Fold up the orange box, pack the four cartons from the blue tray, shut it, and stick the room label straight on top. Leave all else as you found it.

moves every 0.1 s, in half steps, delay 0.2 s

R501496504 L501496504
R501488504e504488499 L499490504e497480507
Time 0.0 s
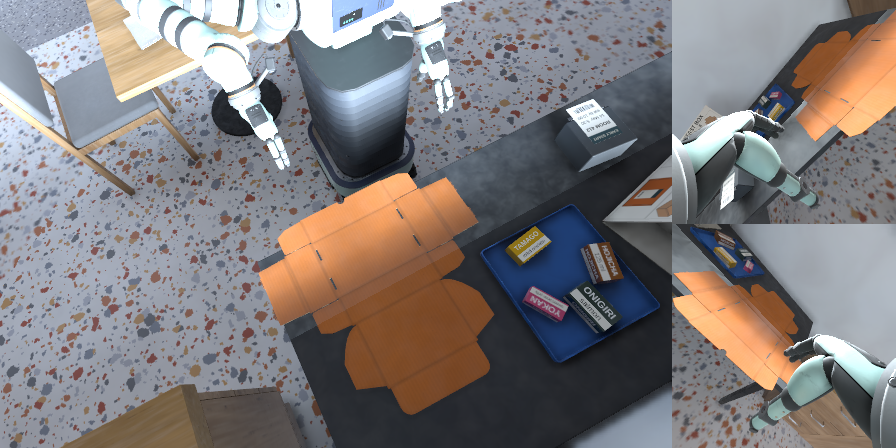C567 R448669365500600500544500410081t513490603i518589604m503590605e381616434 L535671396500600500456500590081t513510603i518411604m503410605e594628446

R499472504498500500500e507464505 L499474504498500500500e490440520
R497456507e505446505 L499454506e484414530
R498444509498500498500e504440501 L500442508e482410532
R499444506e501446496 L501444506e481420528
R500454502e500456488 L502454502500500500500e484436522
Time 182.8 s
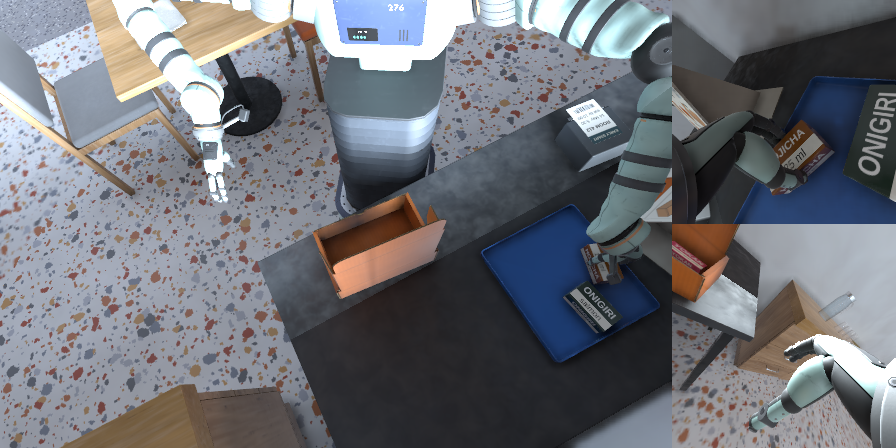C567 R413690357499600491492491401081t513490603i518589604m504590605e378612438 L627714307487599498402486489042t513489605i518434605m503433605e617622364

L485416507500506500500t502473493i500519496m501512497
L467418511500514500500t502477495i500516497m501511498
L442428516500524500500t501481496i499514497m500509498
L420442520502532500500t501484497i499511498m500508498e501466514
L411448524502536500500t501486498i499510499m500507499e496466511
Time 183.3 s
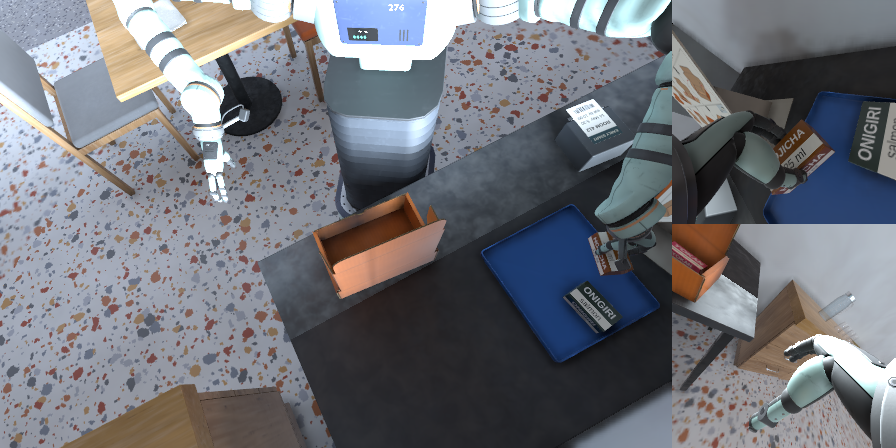C567 R413690357499600491492491401081t513490603i518589604m504590605e378612438 L621696308486599499401486496042t513488605i518434605m504434605e621613370

L411448524502538502500t501486498i500508499
L411448524502538502500i500509499
L409450526500536502500t500483497i500510498
L410454528500536502500t500482497i500511498m500507498
L410458530502536500500m500508498
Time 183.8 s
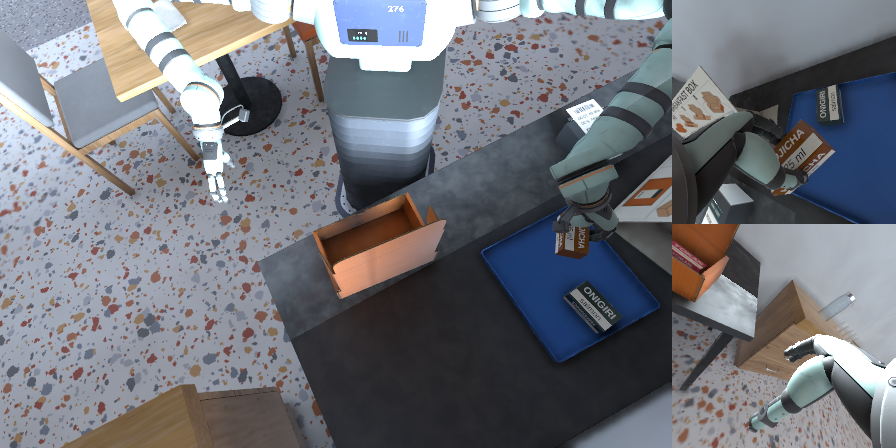C567 R413690357499600491492491401081t513490603i518589604m504590605e378612438 L597683314487599504406487530043t513489604i518434605m504434606e621604374

L409464534502534500500t501481497i499512498
L408470541500534502500
L409478547500532502500
L408482551502532500500
L409486553502532500500
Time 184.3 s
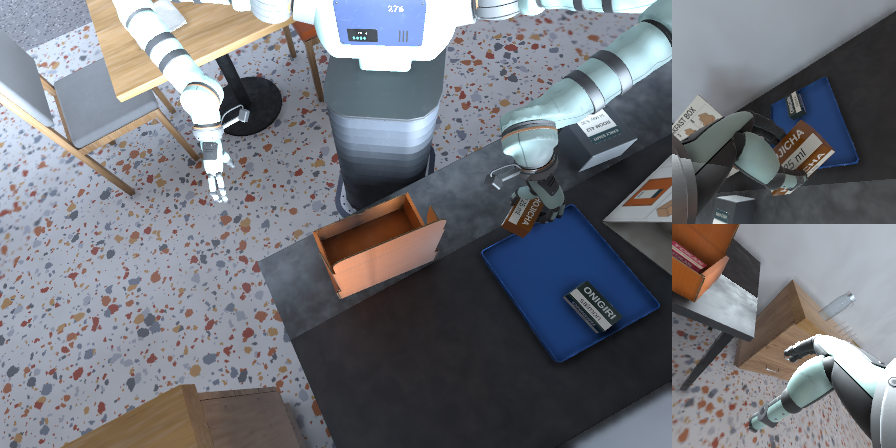C567 R413690357499600491492491401081t513490603i518589604m504590605e378612438 L573674324489599507420487559042t513489604i517434605m503434605e618599373

L409488555502530502500
L409490557500530502500
L409490555500530502500
L409490555502530502500
L407490557502530502500
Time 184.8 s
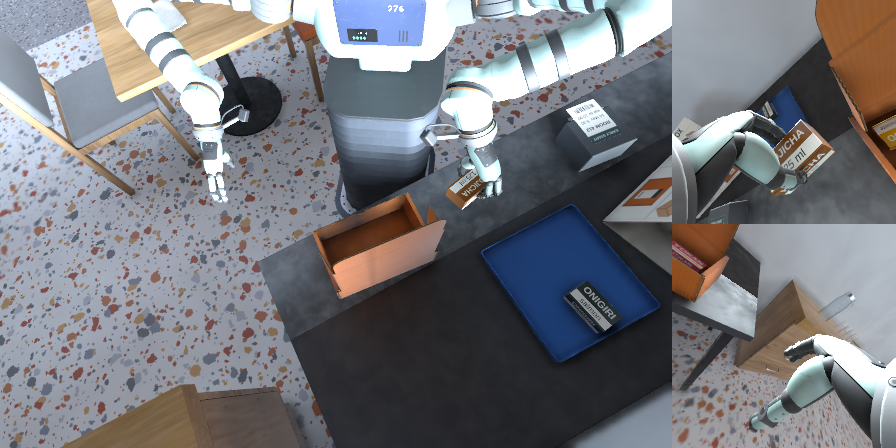C567 R412690357499600491492491401081t513490603i518589604m504590605e378612438 L548671338492599510440487579042t513489604i517434605m503434605e605593366

L407490557500530502500
L416490551500528502500
L450492534502518502500
L484496513
L501498504
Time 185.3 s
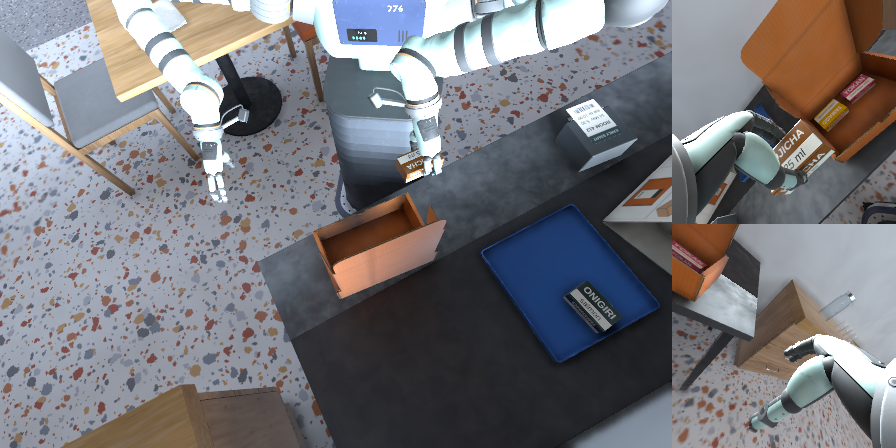C567 R412690357499600491492491401081t513490603i518589604m504590605e378612438 L524669352495599512463487592042t513489604i517434605m503434605e584586359

hold
hold
hold
R500500502 L500498502
R502512502e497520496 L500510500e487492507
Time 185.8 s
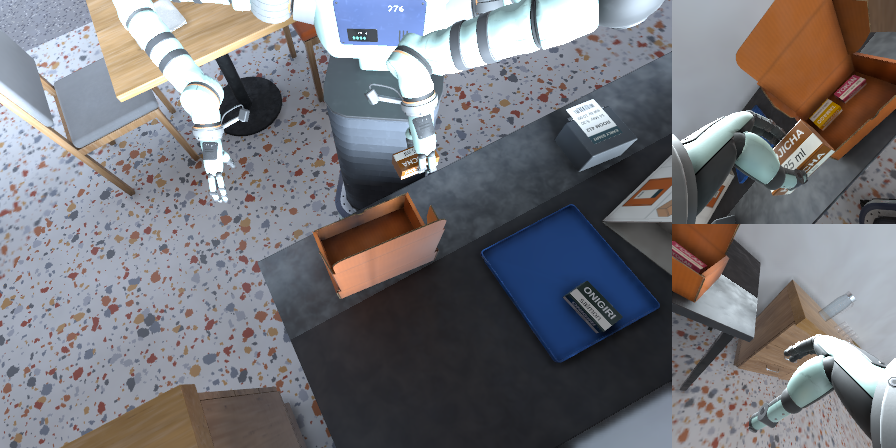C567 R413690357499600491492491401081t513490603i518589604m504590605e378612438 L524669353495599513464486592042t513489604i517434605m503434605e582586359

R502530502e496544499 L502530500e477494509
R500542500502500500500e495554497 L502542500e475508507
R500544500e497552496 L502544500e475512507
R502538502e498546498 L502538500e478510511
R505522503498500500500e503532504 L503522504e483504518
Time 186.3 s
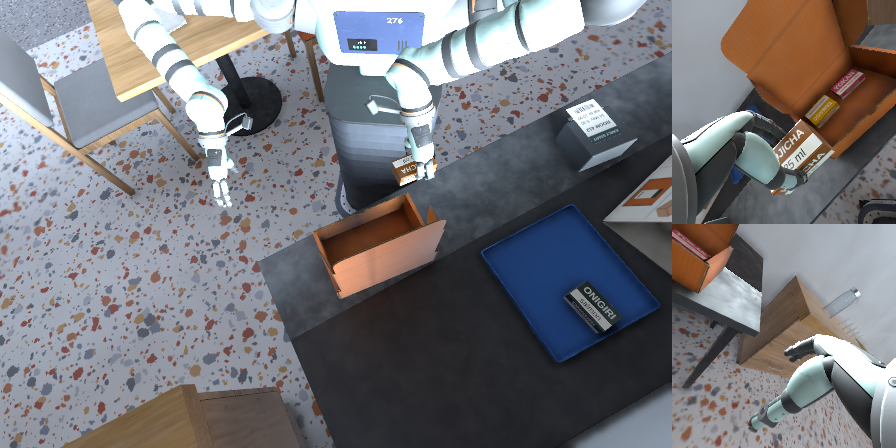C567 R412698357499600492492492401081t513490603i518589604m504590605e377620438 L523677353495599514464486592042t513489604i517434605m503434605e578586360

R503502504 L504504507e484490524
R503492504 L503494505e489486516
R503492504498500500500 L503492504t500481497i500512498e493494504
hold
hold
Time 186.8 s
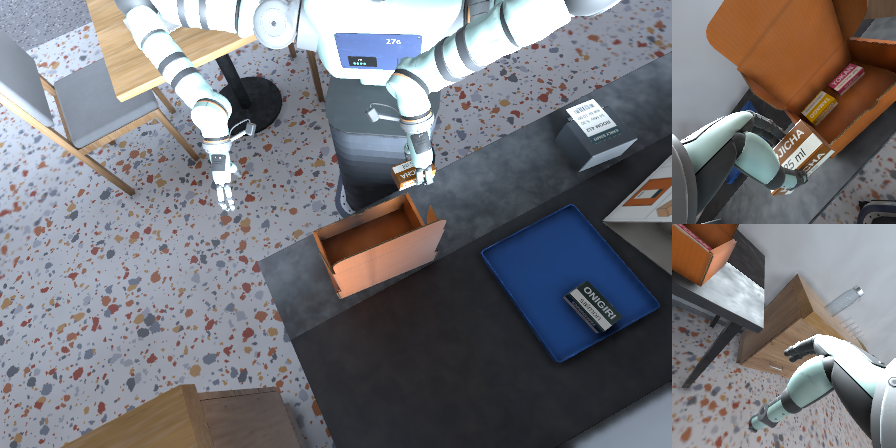C567 R412702357499600491491491401081t513490603i518589604m504590605e378626439 L523681353495599513464486592042t513489604i517434605m503434605e573585365

hold
hold
L483512477
L464526452
L458530441
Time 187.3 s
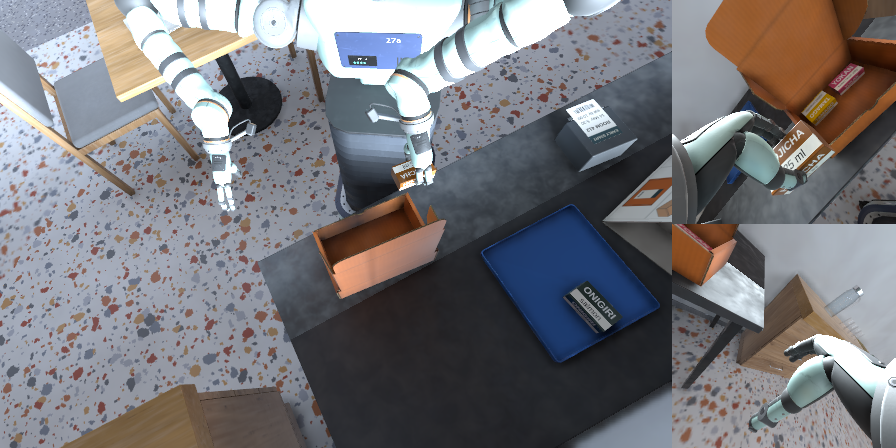C567 R412703357499600491491491401081t513490603i518589604m504590605e377626438 L523682352495599513464486592042t512489604i518434605m503434606e573585365

L457530439498500500500
L460530441
L463528448
L477516468
hold
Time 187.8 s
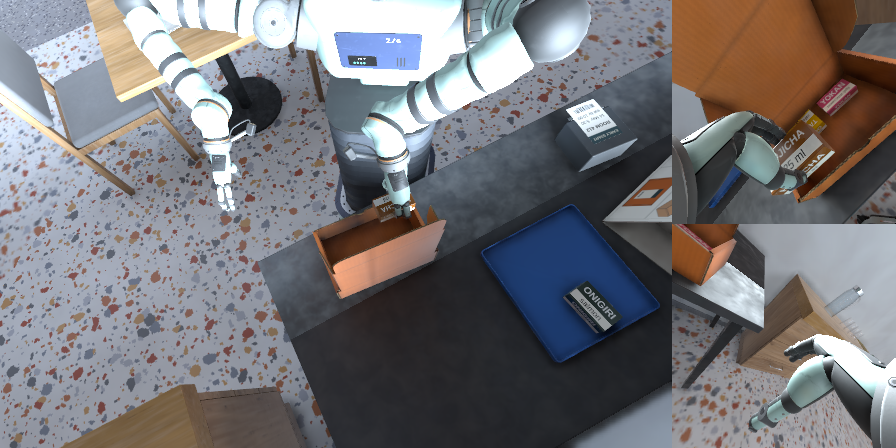C567 R412703357499600491491491401081t513490603i518589604m504590605e377626438 L511691336496599514464486592042t512489604i518434605m503434606e562595356

hold
hold
hold
hold
L504498499
hold
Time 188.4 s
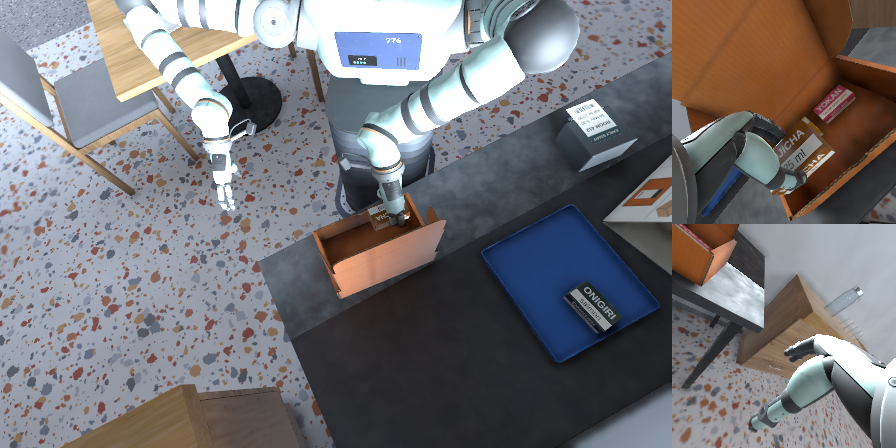C567 R412703357499600491491491401081t513490603i518589604m504590605e377626439 L509692333495599513464486592042t512489604i518434605m503434606e560598354

hold
Lt501481497m500509497
hold
hold
hold
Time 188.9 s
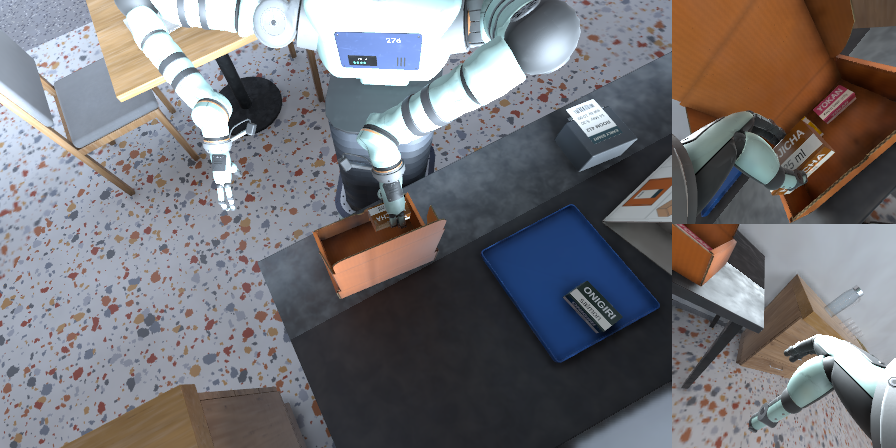C567 R412703357499600491491491401081t513490603i518589604m504590605e377626439 L509693333495599513464486592042t512489604i518434605m503434605e560598354

hold
Lt502479496
Li500513498
hold
Lt501479496
hold
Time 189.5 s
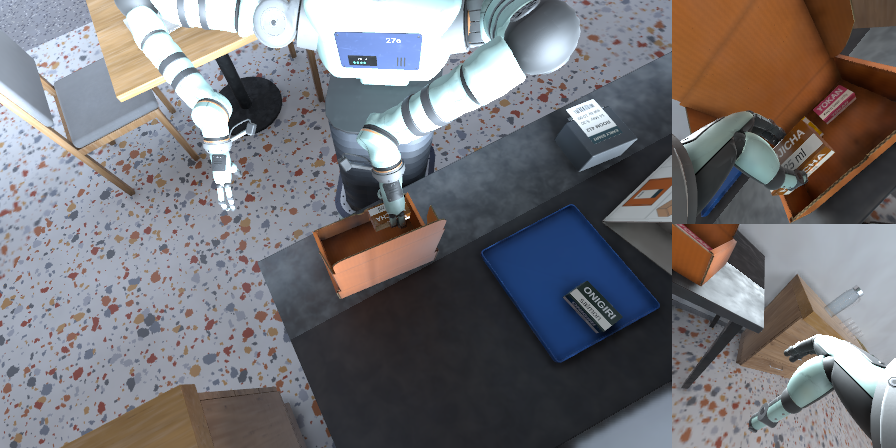C567 R412703357499600491491491401081t513490603i518589604m504590605e377626438 L509693333495599513464486592042t513489604i518435605m503434605e560598354

hold
hold
Lt501480497i499512498m501509498
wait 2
L503518504
L503554504
L504574501
L504574501
L503562504
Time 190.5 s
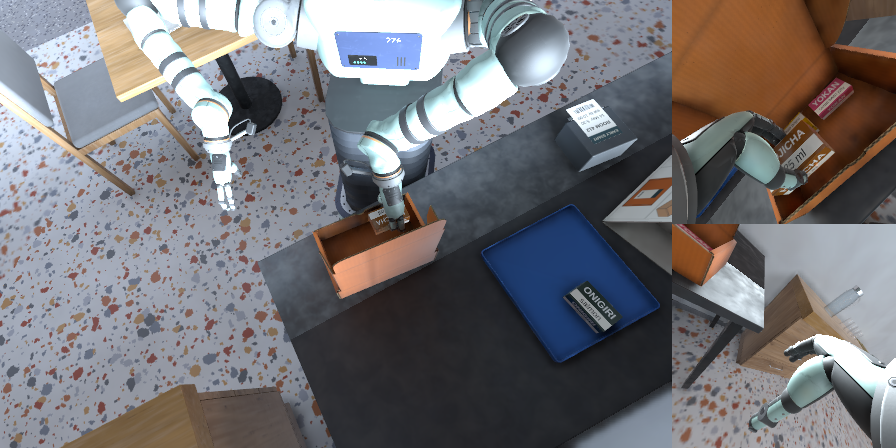C567 R412703357499600491491491401081t513490603i518589604m504590605e377626438 L509701333495599513464486592042t513489605i517435605m504434605e558602352

L503546504
L502526502
hold
Li500513498m500507499
hold
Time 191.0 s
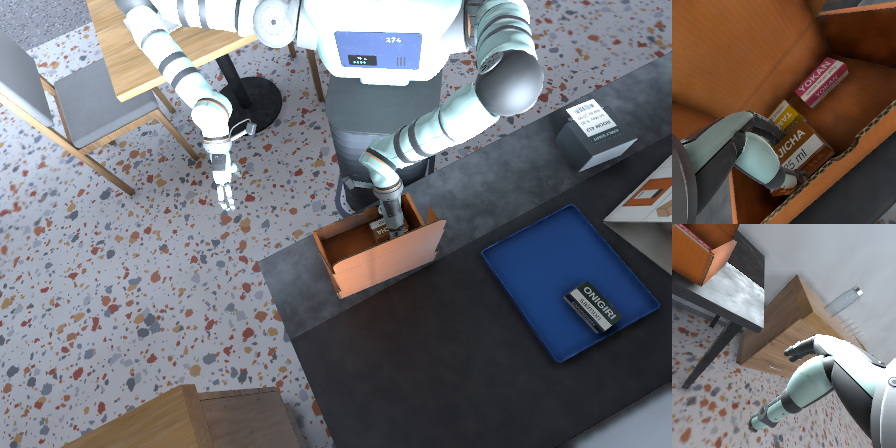C567 R412702357499600491491491401081t513490603i518589604m504590605e377626439 L509713333496599512464487593042t513489605i517435605m504435605e553612347

hold
hold
hold
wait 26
L502498500500500500500
hold
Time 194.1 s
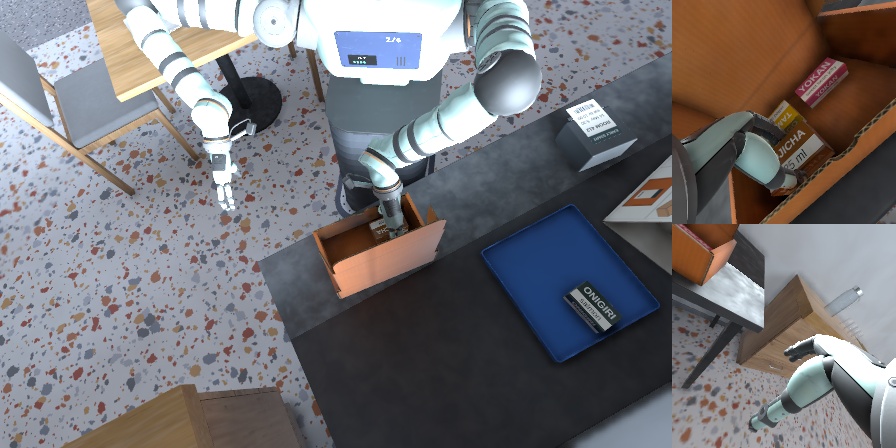C567 R412703357499600491491491401081t513490603i518589604m504590605e377626438 L509713333496599511464488593042t513490605i518435605m503435605e552612347

L502498502
hold
hold
hold
L502496502500500500500
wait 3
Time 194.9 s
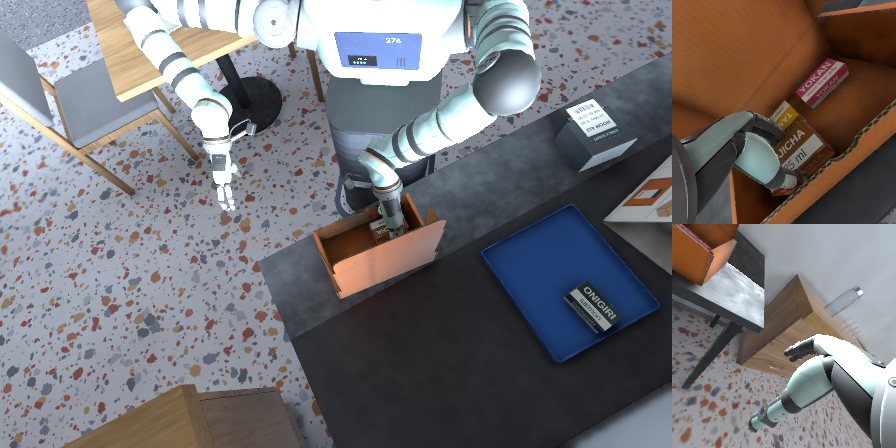C567 R412703357499600491491491401081t513490603i518589604m504590605e377626438 L509713333497599511464489593042t513490605i518435605m503435605e552611347

L502498502t501482497i499511498
Lt500493499i500504499m500503499
Lt500501500i500499500m500499500
Lt500501500
Lt500501500i500498500m500498500
Lt500501500m500498500
R502494500 L502496502m500498500
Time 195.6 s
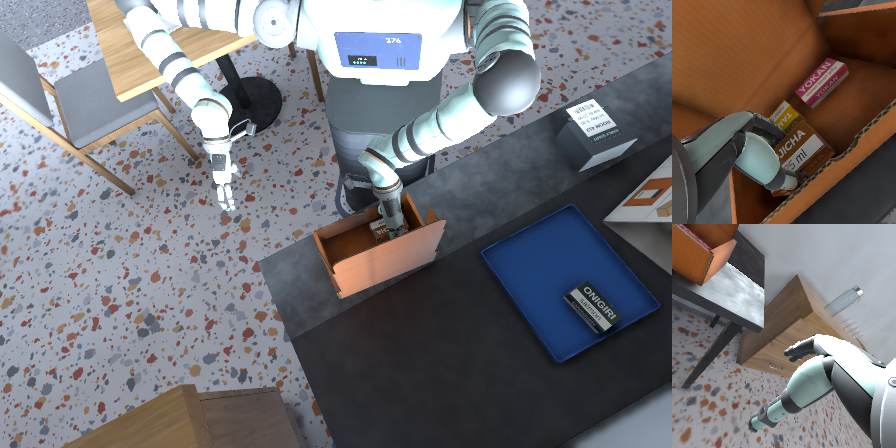C567 R412703357499600491491491401081t513490603i518589604m504590605e377626439 L509713333496599511464489593045t513492605i518434605m503434605e552611347

R499464486500502500500 L502478502504500501500m500498500
R494428469500506500500 L503454504505500503500
R476418480500508500500 L505426505t500498500i500499500
R454428507500510500500 L505402503
R437442533500512500500 L508392509500504500500t500498500
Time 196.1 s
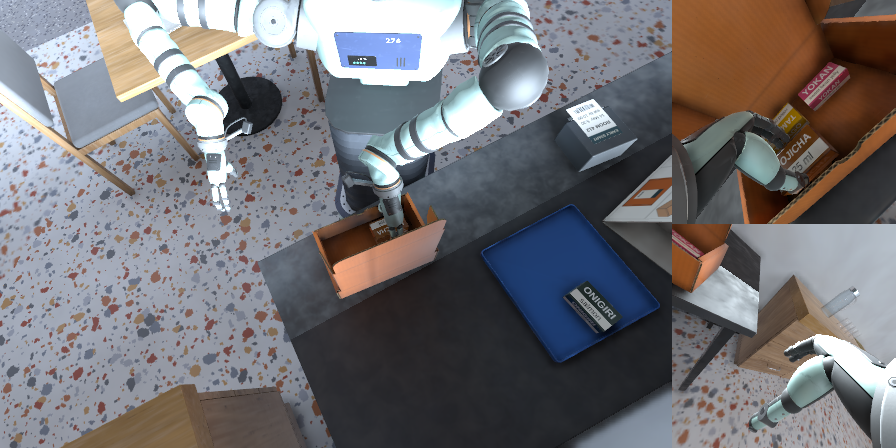C567 R411695353499600491489491401081t513490603i518589604m504590605e378624439 L509708333495599513464487592048t513493604i518432605m503432605e554608349

R424454550500512500500 L513392516500510498500
R422472560500510502500 L520394520500514498500t500499500
R428492567500508502500e542460557 L525394522502516500500
R433510573500508500500 L527394521502516500500
R438522576500508500500 L527396521500516500500
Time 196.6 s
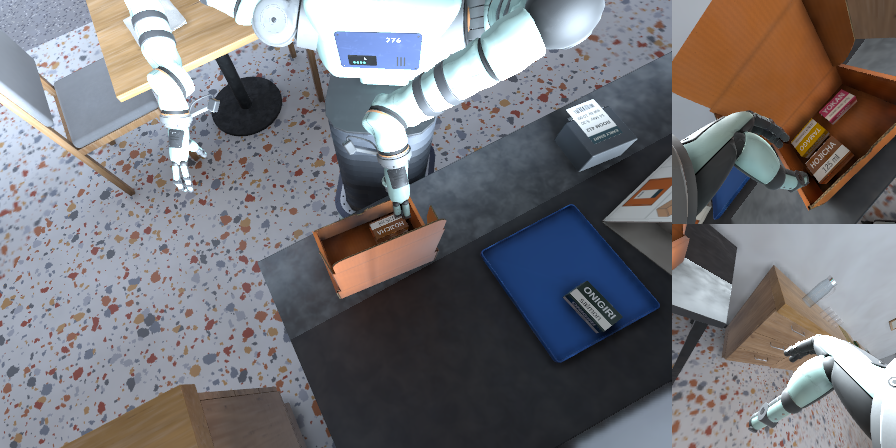C567 R394681362498600491480491403081t513490603i518589604m504590605e388608455 L512681336496599512470487595047t513491605i518432605m503431605e568591359

R458518553 L530402518500518498500
R486506521 L535410513502520498500e576506526
L547428501502522500500e584526514
L559446490502524500500e585532516
L573464479502528498500
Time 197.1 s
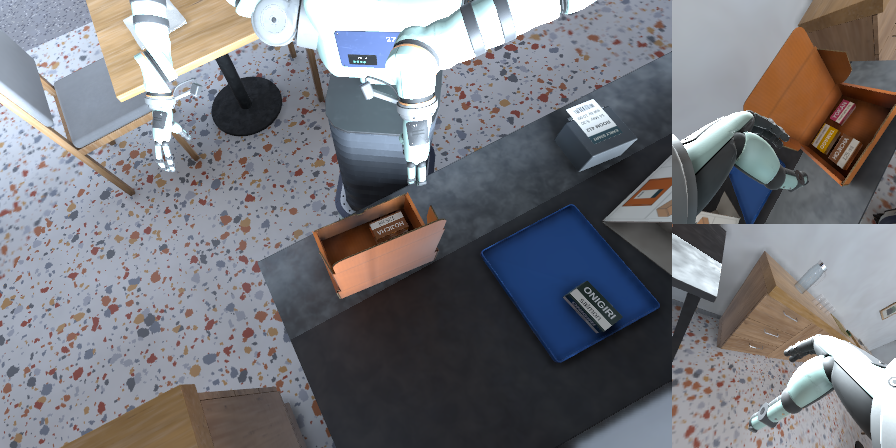C567 R380685377498600491475491404081t513490603i518589604m504590605e396602464 L520654341498599513487487598047t513491605i518432605m503431605e588584371

L584480471500532498500
R501496504 L591494466500534500500
L598502460500534500500
L599504456500536498500
L597506456500536498500
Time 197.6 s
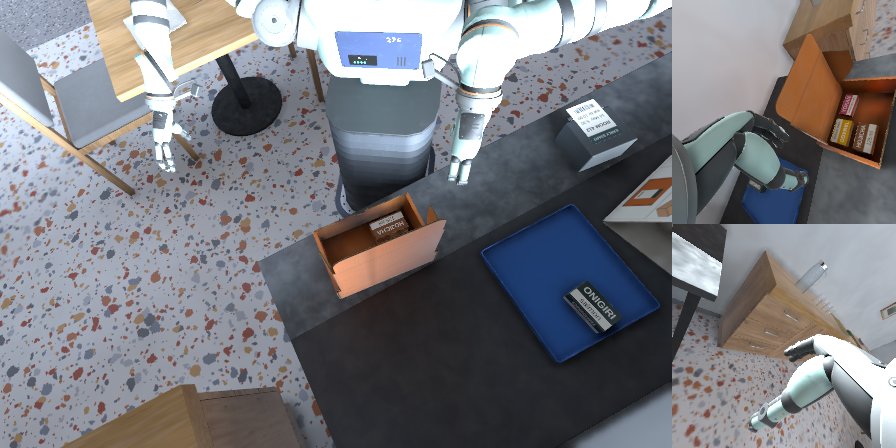C567 R380686377498600491475491404081t513490603i518589604m504590605e396602464 L540646334502599514515486598047t513491605i518432605m503431605e614598377

L597506456500536498500
L597504456500536500500
L593510457498534500500
L589518458498532498500
L583528457500528498500
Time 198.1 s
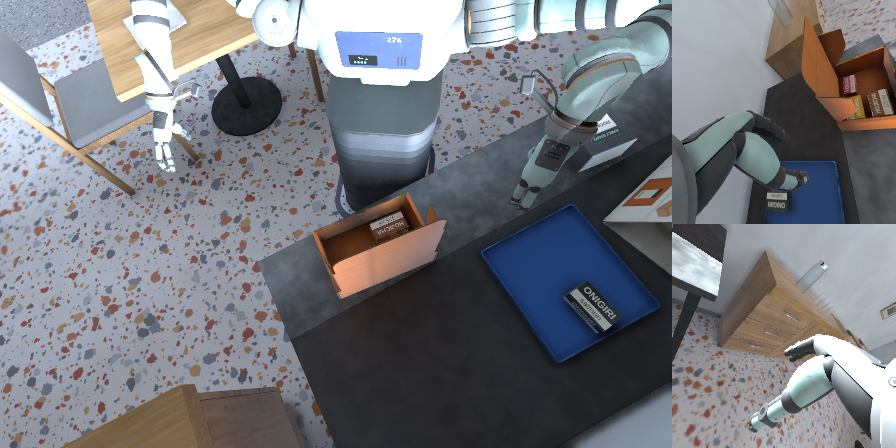C567 R380685377498600492475491404081t513490603i518589604m504590605e396602464 L567648321506599513547486587047t513491605i518432605m503431605e629613386

L575540455500524498500
L564554455498520498500
L558566456498518498500
L555572456500516498500e487508468
L550576455500514498500e482508461
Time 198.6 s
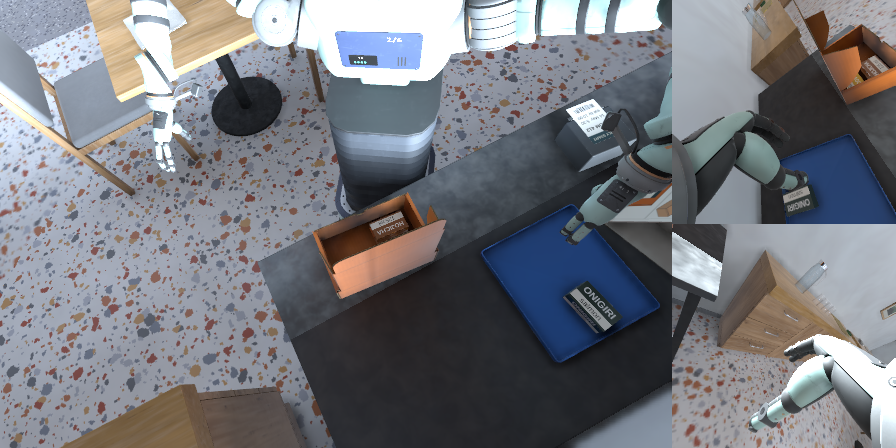C567 R381685377497600492475491404081t513490603i518589604m504590605e396602464 L589658308509599510567487573047t513491605i518432605m503431605e631617386

L550578453498512498500e481516455
L550580453498512498500e478524449
L548580454498512498500e477538444
L548580454498512498500e476556440
L548580454498512498500e469574437
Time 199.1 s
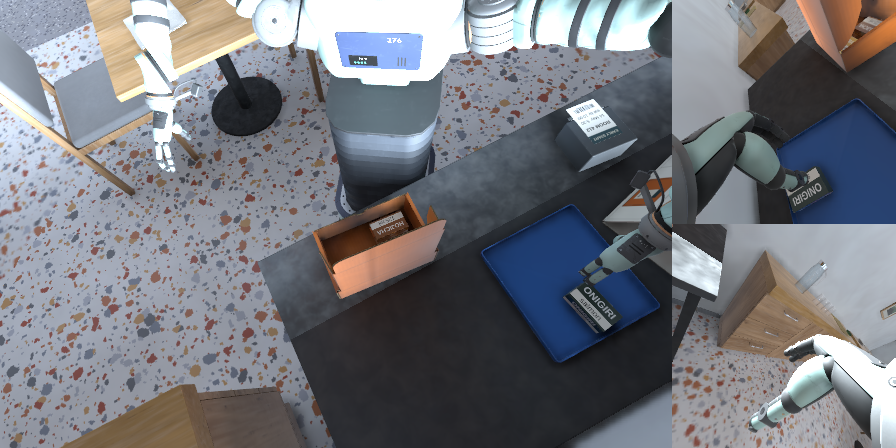C567 R380685377497600492475491404081t513490603i518589604m504590605e396602464 L604680295510599509576486563047t513491605i518432605m503431605e626622375

L546578454498512498500e460592434
L531554471500508500500
hold
L498500502
L497496505498500498500
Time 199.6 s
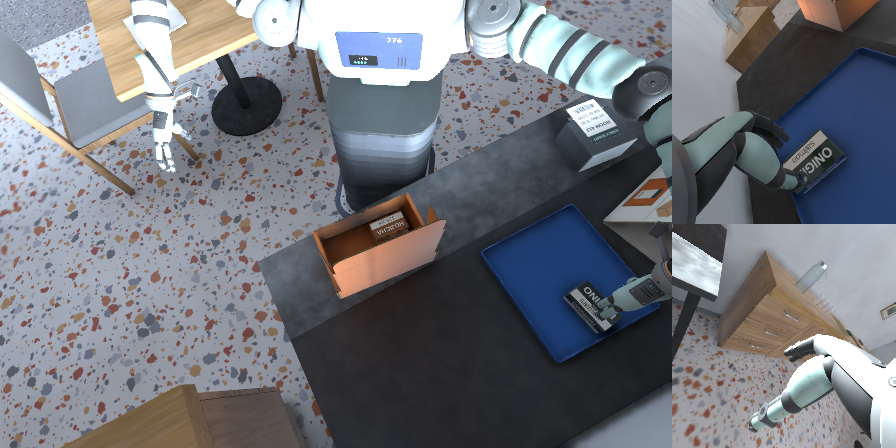C567 R381685377497600492475491404081t513490603i518589604m504590605e396602463 L616700283511599508583487555047t513491605i518432605m503431605e618640360

hold
hold
hold
hold
L498494502
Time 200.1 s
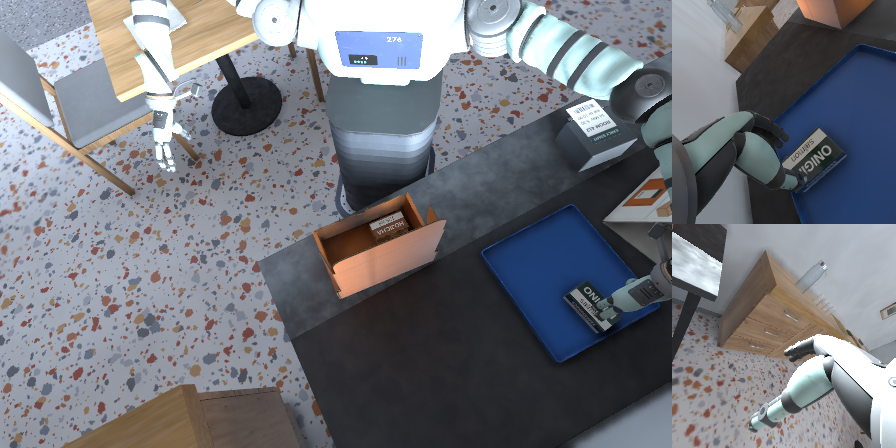C567 R381685377497600492475491404081t513490603i518589604m504590605e396602463 L616701283511599507583486555047t513491605i518432605m503431605e618641360

L497494505
hold
hold
hold
hold
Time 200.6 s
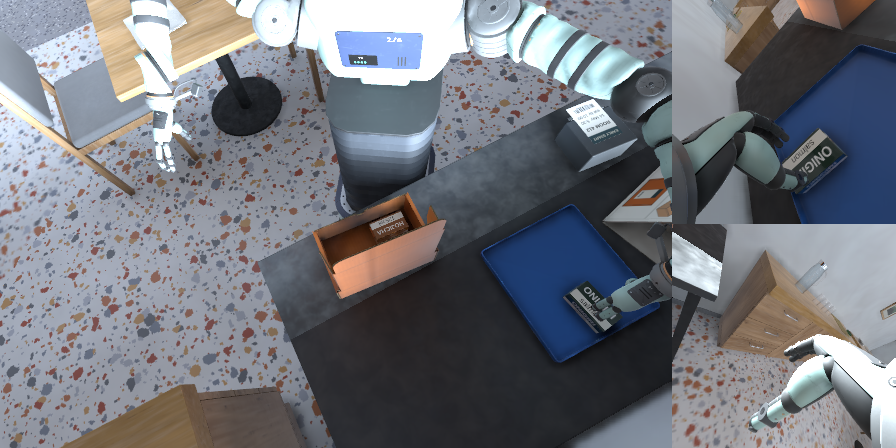C567 R381685377497600492475491404081t513490603i518589604m504590605e396602464 L616700283511599507583486555047t513491605i518432605m503431605e618640360

L498504502t500501500i500498500m500498500
L498512502t500507500i500492500m500493500
L498514502t500512500i500488500m500488500
L498514502e499520496
L498514502500502500500i500494500e497522496
L498514502e495520495
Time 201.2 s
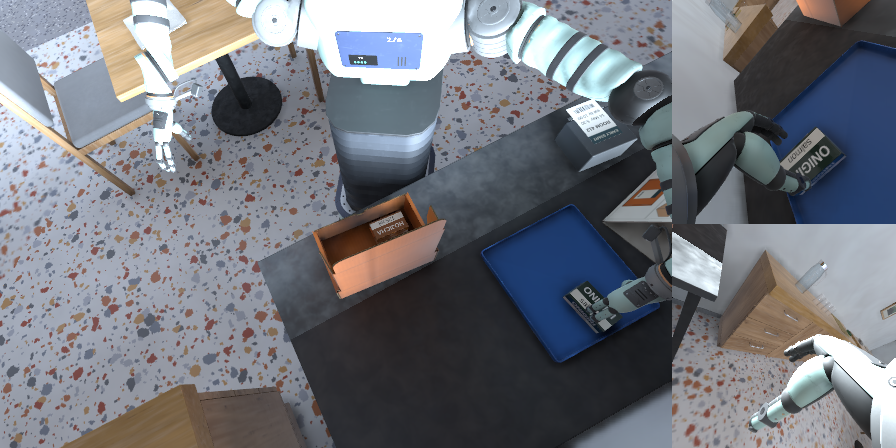C567 R381685377497600492475491404081t513490603i518589604m504590605e396602463 L616704283511599507583486554063t513498605i518422605m503423605e618642360

L498514502e495518497
L498518502e493518497
L498536502e491530494
L500550502e489544494
L500536502
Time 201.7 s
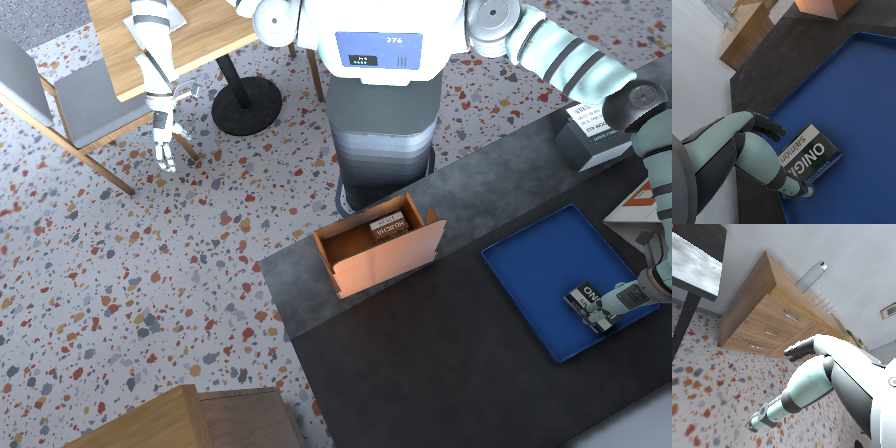C567 R381685377497600492475491404081t513490603i518589604m504590605e396602463 L615709283511599508583486554071t513503604i518419605m503419605e618647359

hold
hold
hold
hold
hold
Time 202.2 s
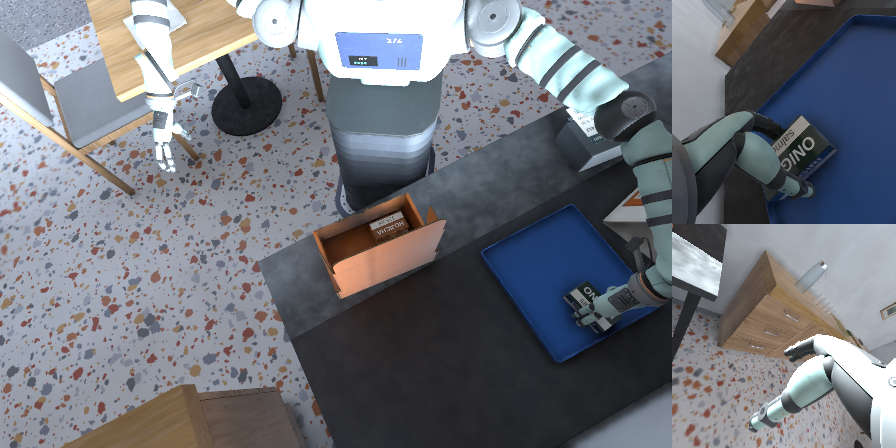C567 R381685377497600492475491404081t513490603i518589604m504590605e396602463 L616716283511599508583486554071t513503604i518419605m503419605e616652359

hold
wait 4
Lt500495500i500504500m500505500
Lt500489500i500510500m500511500
Lt500488500i500511500m500512500
Lt500498500i500501500m500501500
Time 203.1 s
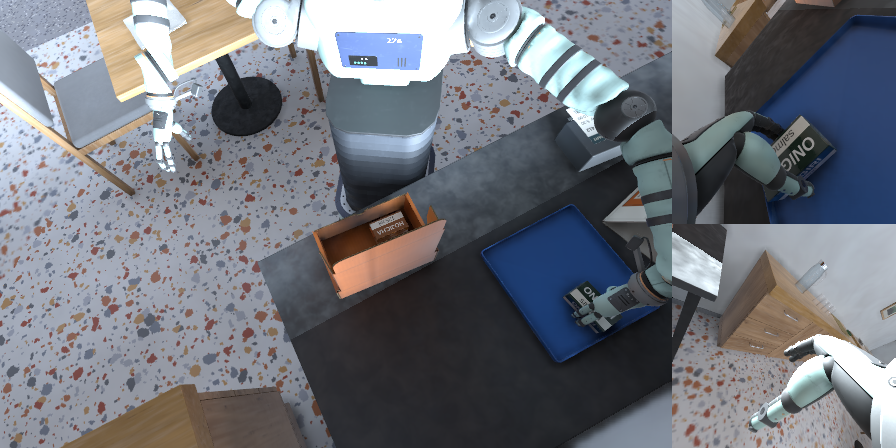C567 R381685377497600492475491404081t513490603i518589604m504590605e396602463 L615716283511599508583486554067t513500605i518421606m503421605e616652359

Lt500490500i500505500m500502500
Lt501478498i500512500m500506499
Lt502468494i499520498m500511498
Lt502471494
L498482502t502469493i499521497m500513498
L498450502e507486507
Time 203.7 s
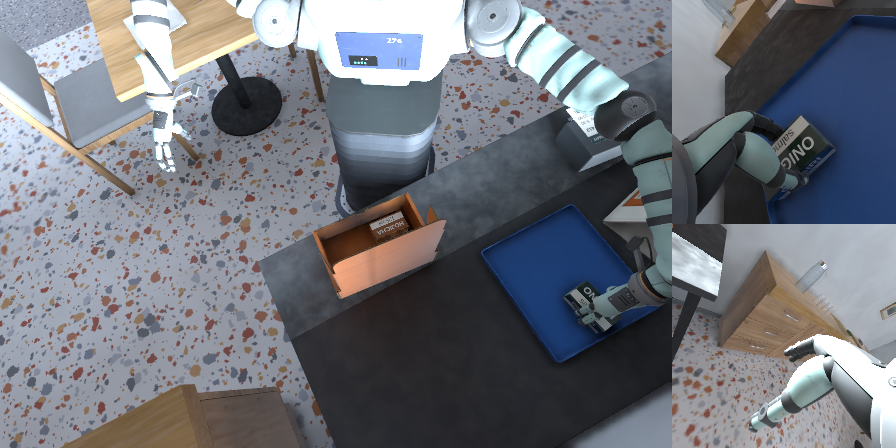C567 R381685377497600492475491404081t513490603i518589604m504590605e396602463 L616716283511599508583486554050t513491605i518428606m503428605e616652359

L493422507t502471493e518476517
L485410519500498500500t502472494i500520497m501512498
L472410532500494500500t501476495i500517498m501511498
L454418546500492500500t500479496i500515498m501510498
L442424556500490502500t500481497i500513499m500508499
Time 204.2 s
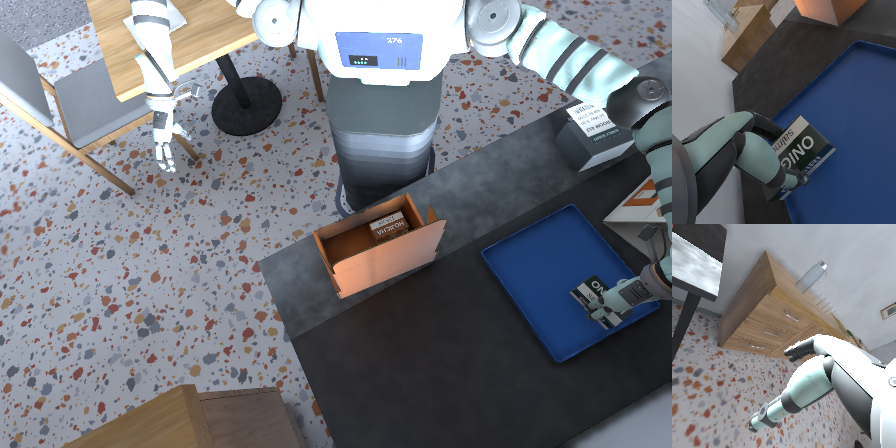C567 R381685377497600492475491404081t513490603i518589604m504590605e396602464 L614702284512599507583486554050t513491605i517429606m503428605e621646363

L439428561500490502500t500483498i500511499
L439428561500490502500t501484498i500510499m500507499
L439428561502490502500i500509499m500506499
L441428561502490502500t501483498i500510499m500507499
L440428559502490502500t501481498i500512499
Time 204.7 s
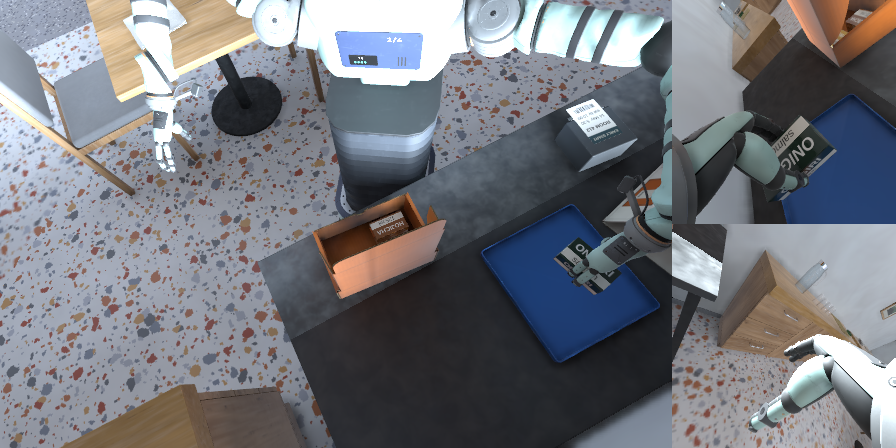C567 R381685377497600492475491404081t513490603i518589604m504590605e396602463 L599682299512599507577486562050t512492605i518429606m503429605e631631379

L440428559503488504500t501480497i500513499m501508499
L439428561501488504500t501479497
L436430560500490502500
L436436556502488502500
L429446551502484502500
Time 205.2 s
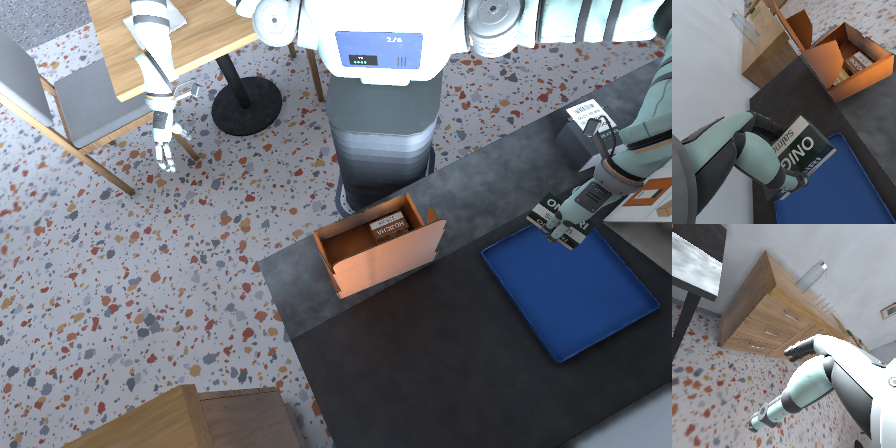C567 R381685377497600492475491404081t513490603i518589604m504590605e396602463 L583663315510599509570487570050t513492604i518429605m504429605e634623388

L422456546502482502500
L415466543502478502500
L408476539500474502500
L403482536500472500500e456482433
L399488534500470502500
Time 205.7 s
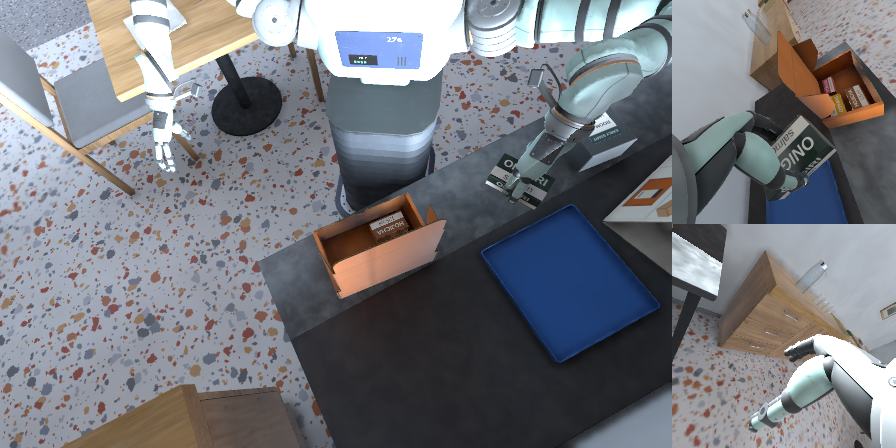C567 R380685377497600492475491404081t513490603i518589604m504590605e396602463 L563650328508599511558486580050t513492604i518429605m504428605e631621384

L398490532500470502500
L398492532500470502500
L398492532500468502500
L398492532500468502500
L398490532500468502500
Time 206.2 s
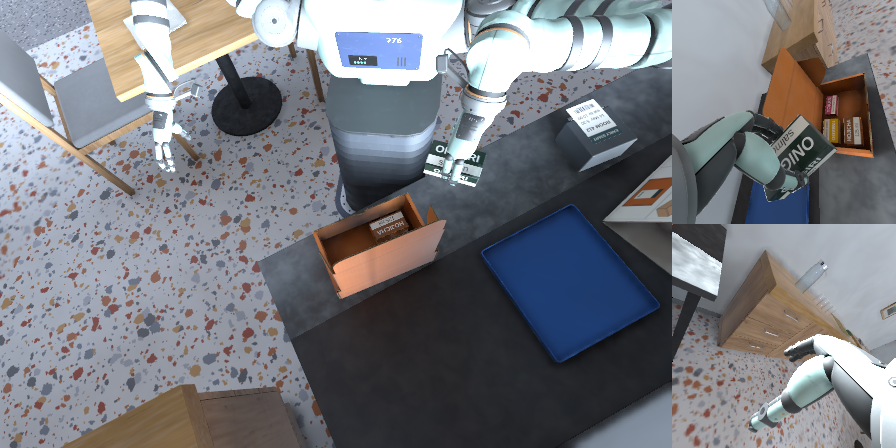C567 R380685377497600492475491404081t513490603i518589604m504590605e396602463 L535647337505599513534486593050t513492604i518429605m504428605e614613364

L400492532498470502500
L405496527498470500500
R502496502 L414506519500472502500
L426520509500474502500
L442536493498476502500t502479497m499509499
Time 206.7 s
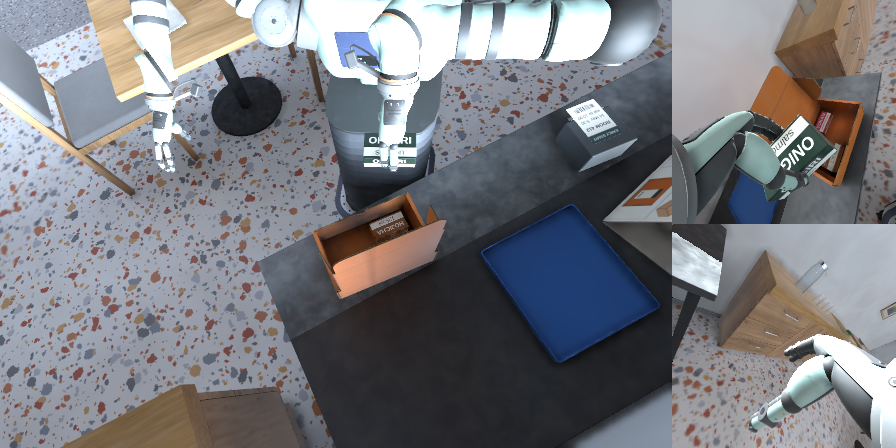C567 R380686377497600492475491404081t513490603i518589604m504590605e396602463 L507646345502599514504486599050t513492604i518429605m504428605e582598356

L457552480499478504500
L471568467501482504500
L481580455500484502500
L486586450500486502500
L488588449498486502500
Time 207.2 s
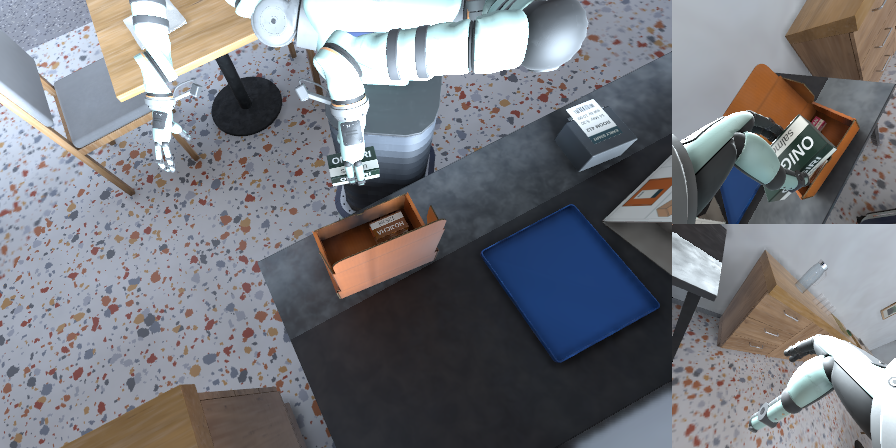C567 R380685377497600492475491404081t513490603i518589604m504590605e396602463 L491659342499599514483486598050t513492605i518429605m503429605e561599353

L490590449498484502500e473570469
L489590447500484502500e478580470
L489590447500486502500e475576476
L494574458498488502500e478564484
L500536480t501480497m501508498e494536491
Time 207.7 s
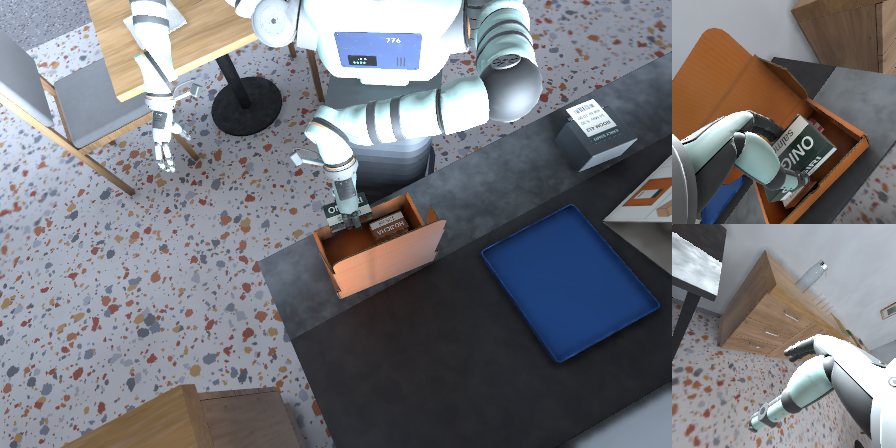C567 R380685377497600492475491404081t513490603i518589604m504590605e396602463 L486684328497599513469486594050t514492605i518429605m503429606e552616346

Le502508498
hold
hold
hold
L502498500
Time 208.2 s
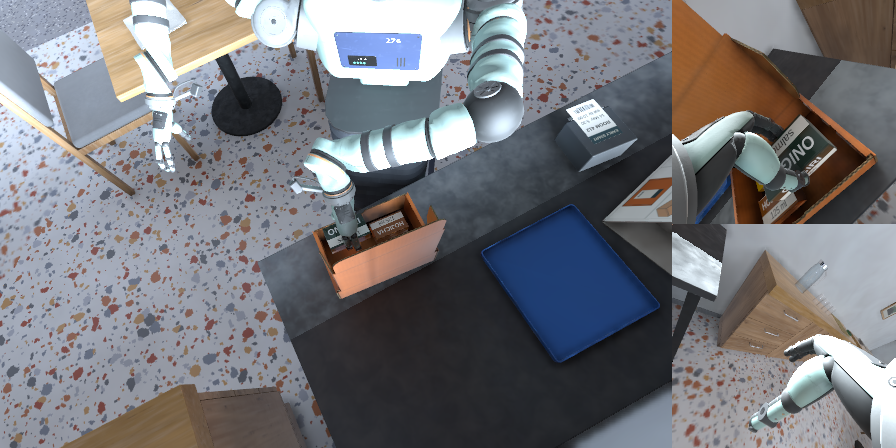C567 R380685377498600492475491404081t513490603i518589604m504590605e396602464 L485694322495599512464487592050t514492605i518429605m504429605e549623344

hold
hold
hold
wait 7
L502532502500502500500
L502566502
